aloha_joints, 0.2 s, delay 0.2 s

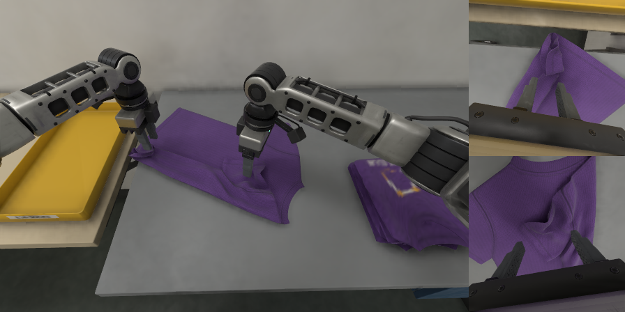R joints 65 17 -72 80 65 -93 171, 484 -48 875, 1 3 -100, -92 39 0, 80. L joints 67 31 -69 66 69 -89 113, 553 229 872, 0 -1 -100, 99 -14 0, 33. Torso joints 432. Base. Head 0 49. Camera 118 0 1303, 66 0 -75, 0 -100 0
[1.173, 0.549, -1.208, 1.145, 1.212, -1.555, 1.967, 0.30, 1.126, 0.294, -1.256, 1.402, 1.128, -1.626, 2.992, 0.73, 0.432, 0.000, 0.000, 0.000, 0.001, 0.851]

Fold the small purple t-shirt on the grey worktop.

[1.174, 0.547, -1.208, 1.145, 1.212, -1.557, 1.968, 0.30, 0.984, 0.072, -1.104, 1.234, 0.873, -1.707, 2.996, 0.73, 0.432, 0.000, 0.000, 0.000, -0.001, 0.849]
